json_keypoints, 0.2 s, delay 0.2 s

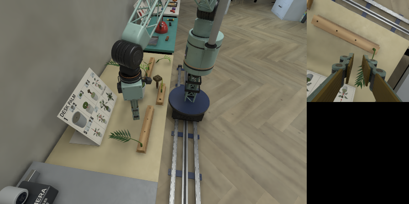R 391 898 961, -2 -2 -100, -33 94 -1, 24. Base. Camera 229 1385 1583, 10 -68 -72, -99 -17 2
{"arm": {"points": [393.8, 900.4, 1081.2, 398.5, 877.4, 961.5, 384.0, 919.2, 961.1]}, "base": [0.0, 0.0, 0.000]}

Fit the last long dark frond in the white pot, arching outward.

{"arm": {"points": [372.2, 953.0, 1008.1, 371.5, 930.7, 888.1, 367.7, 974.8, 888.1]}, "base": [0.0, 0.1, 0.000]}
